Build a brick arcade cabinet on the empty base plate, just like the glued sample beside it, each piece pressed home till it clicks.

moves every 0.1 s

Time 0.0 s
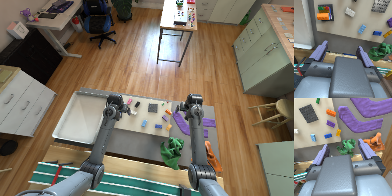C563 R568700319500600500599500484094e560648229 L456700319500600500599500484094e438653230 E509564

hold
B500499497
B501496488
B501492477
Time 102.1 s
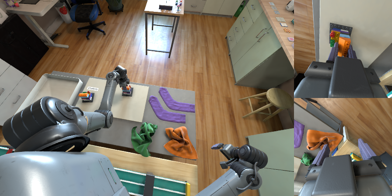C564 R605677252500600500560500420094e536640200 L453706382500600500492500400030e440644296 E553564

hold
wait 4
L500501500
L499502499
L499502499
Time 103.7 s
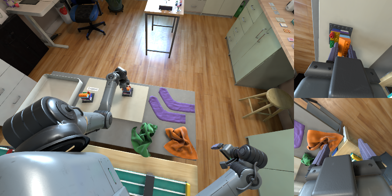C563 R605678252500600500560500420094e536640200 L453708382500600501492501400030e439644295 E553564

L500498499
L500497500
hold
L500498502
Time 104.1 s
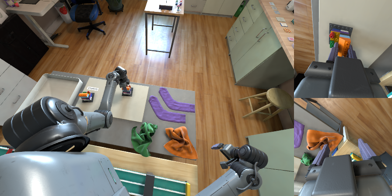C564 R605677252500600500560500420094e536640200 L453708382500600500492500400030e439644296 E553564

hold
hold
L500499500
L500500500
L500503500
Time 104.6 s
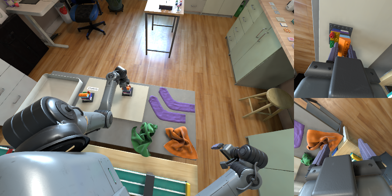C564 R605677252500600500560500420094e536640200 L453708382500600500492500400030e439644296 E553564

L500504500500500500512
hold
hold
hold
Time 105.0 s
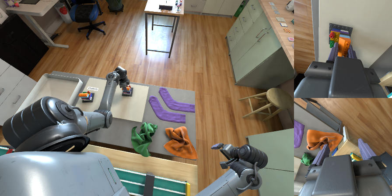C564 R605677252500600500560500420094e536640200 L453708382500600500492500400030e439644296 E553564

hold
hold
L499495501
L496481501
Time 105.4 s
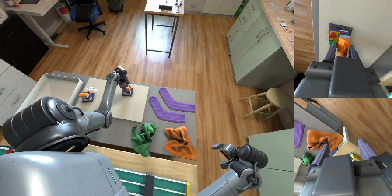C564 R605677252500600500560500420094e536640200 L453708382500600500492500400042e439644296 E553564

L489471502
L476470505
L464476508
L456487509
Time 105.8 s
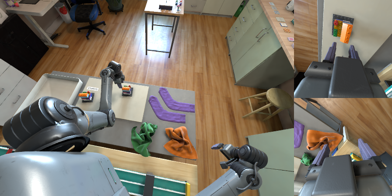C564 R605677252500600500560500420094e536640200 L443696384500600500492500400042e443644297 E553564

L457497508
L465506506
L475510505500500500500
L487510503
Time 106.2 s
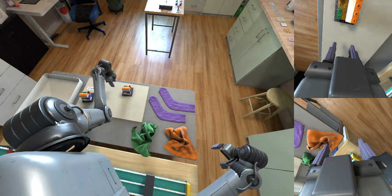C564 R605677252500600500560500420094e536640200 L427697387500600500492500400042e437642301 E553564

L495508501
hold
L500501500
hold
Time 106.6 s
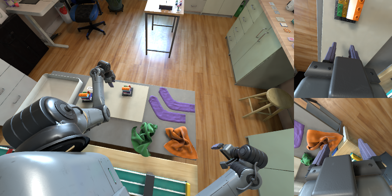C564 R605677252500600500560500420094e536640200 L426699387500600500492500400042e435642301 E553564

hold
hold
hold
hold
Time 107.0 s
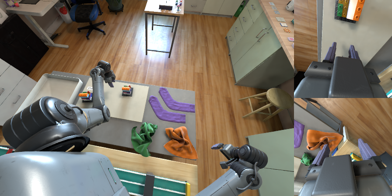C564 R605677252500600500560500420094e536640200 L426699387500600500492500400042e435642301 E553564

hold
hold
hold
hold
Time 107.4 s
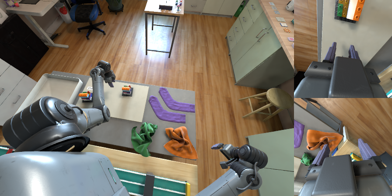C564 R605677252500600500560500420094e536640200 L426699387500600500492500400042e435642301 E553564

done
